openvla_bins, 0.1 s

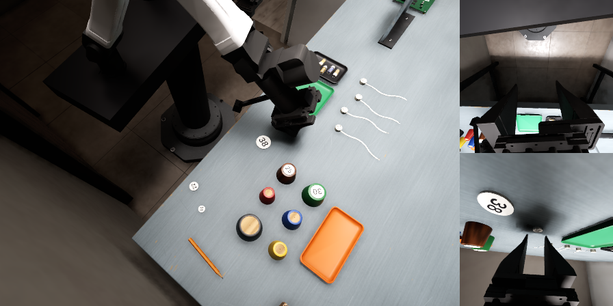R 162 -62 664, 63 51 58, 35 -86 38, 33. L 6 -388 720, 5 43 90, 53 -77 35, 75. Camera 611, -3 -40 -92

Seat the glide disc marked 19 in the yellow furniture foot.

127 128 130 128 128 128 111 128 128 128 128 128 128 255
